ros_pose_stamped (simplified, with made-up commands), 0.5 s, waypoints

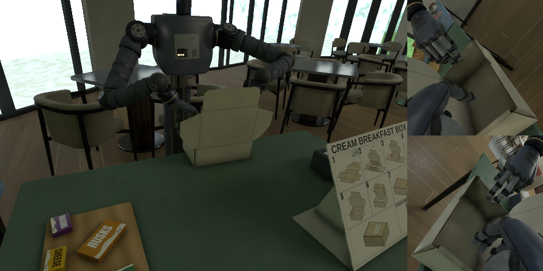R 476 -95 886, 24 0 -97, 2 100 1, 57, tips 15 11 126, 22 85 128, 4 80 127, -12 62 116, -26 69 108. L 472 136 886, 24 0 -97, -5 100 -1, 96, tips 15 12 123, 24 -101 126, 6 -106 125, -10 -40 66, -21 -39 60. Base. Camera 1348 -348 1311, -84 31 -44, 33 94 3
right_pose: {position: {x: 0.4760, y: -0.0949, z: 0.8860}, orientation: {x: 0.009, y: 0.992, z: 0.002, w: 0.123}}
right_gripper: {position: 0.0567}
right_thumb: {thumb_x: 0.0146, thumb_y: 0.0110, thumb_z: 0.1263}
right_index: {index_x: 0.0216, index_y: 0.0852, index_z: 0.1280}
right_middle: {middle_x: 0.0044, middle_y: 0.0803, middle_z: 0.1270}
right_ring: {ring_x: -0.0123, ring_y: 0.0622, ring_z: 0.1163}
right_little: {little_x: -0.0264, little_y: 0.0690, little_z: 0.1083}
left_pose: {position: {x: 0.4721, y: 0.1359, z: 0.8857}, orientation: {x: -0.025, y: 0.992, z: -0.002, w: 0.123}}
left_gripper: {position: 0.0960}
left_thumb: {thumb_x: 0.0153, thumb_y: 0.0121, thumb_z: 0.1230}
left_index: {index_x: 0.0236, index_y: -0.1013, index_z: 0.1257}
left_middle: {middle_x: 0.0061, middle_y: -0.1062, middle_z: 0.1251}
left_ring: {ring_x: -0.0101, ring_y: -0.0403, ring_z: 0.0660}
left_little: {little_x: -0.0214, little_y: -0.0387, little_z: 0.0599}
base: {forward: 0.0000, left: 0.0000, turn_left: 0.000}

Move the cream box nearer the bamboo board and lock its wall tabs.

right_pose: {position: {x: 0.4759, y: -0.0949, z: 0.8859}, orientation: {x: 0.009, y: 0.992, z: 0.002, w: 0.123}}
right_gripper: {position: 0.0960}
right_thumb: {thumb_x: 0.0149, thumb_y: -0.0127, thumb_z: 0.1233}
right_index: {index_x: 0.0236, index_y: 0.1063, index_z: 0.1240}
right_middle: {middle_x: 0.0064, middle_y: 0.1063, middle_z: 0.1250}
right_ring: {ring_x: -0.0103, ring_y: 0.0398, ring_z: 0.0703}
right_little: {little_x: -0.0218, little_y: 0.0382, little_z: 0.0608}
left_pose: {position: {x: 0.4721, y: 0.1359, z: 0.8856}, orientation: {x: -0.025, y: 0.992, z: -0.002, w: 0.123}}
left_thumb: {thumb_x: 0.0151, thumb_y: 0.0119, thumb_z: 0.1227}
left_index: {index_x: 0.0238, index_y: -0.1053, index_z: 0.1243}
left_middle: {middle_x: 0.0064, middle_y: -0.1062, middle_z: 0.1250}
left_ring: {ring_x: -0.0101, ring_y: -0.0408, ring_z: 0.0667}
left_little: {little_x: -0.0213, little_y: -0.0387, little_z: 0.0597}
